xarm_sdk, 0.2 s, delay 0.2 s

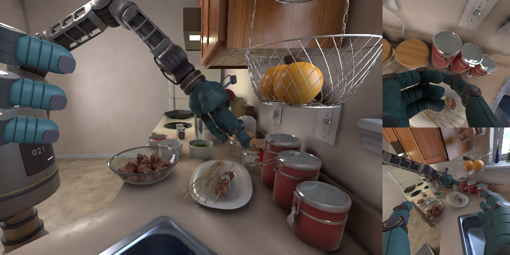R 577 -468 380, 63 74 -25, 67 -67 -31, 202, tips 0 -119 232, 37 116 235, 0 116 235, -37 116 235. L 975 -147 165, 66 -12 -74, 8 -97 23, 0, tips 0 0 232, 37 -18 174, 0 -18 173, -37 -18 174. Camera 798 -712 355, 1 97 -25, 100 -1 0
right.set_servo_cartesian([576.8, -467.7, 380.1, -129.1, -66.8, -3.4])
right.set_gripper_position(850)
right.move_thumb(0.0, -119.0, 232.1)
right.move_index(36.8, 116.3, 234.7)
right.move_middle(0.0, 116.3, 234.7)
right.move_ring(-36.8, 116.3, 234.7)
left.set_servo_cartesian([975.3, -146.6, 164.7, 162.5, -38.9, 16.1])
left.set_gripper_position(0)
left.move_thumb(0.0, 0.2, 232.1)
left.move_index(36.8, -17.9, 173.5)
left.move_middle(0.0, -18.0, 172.9)
left.move_ring(-36.8, -17.9, 173.5)

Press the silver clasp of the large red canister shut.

right.set_servo_cartesian([577.0, -467.6, 380.1, -129.0, -66.8, -3.5])
left.set_servo_cartesian([1000.8, -145.3, 121.4, 162.5, -38.8, 16.1])
left.move_thumb(0.0, 0.2, 232.2)
left.move_index(36.9, -18.0, 173.4)
left.move_middle(0.0, -17.9, 172.7)
left.move_ring(-36.9, -18.0, 173.4)
